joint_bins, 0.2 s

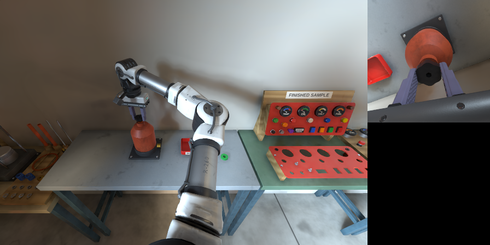R joints 31 100 -82 77 -82 101 -111, 827 80 1070, 0 -1 -100, 38 93 0, 38. Torso joints 671. Base. Camera 254 -17 1475, 76 -15 -63, -20 -98 0

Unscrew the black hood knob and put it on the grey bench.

128 126 131 127 126 130 47 64 128 128 128 128
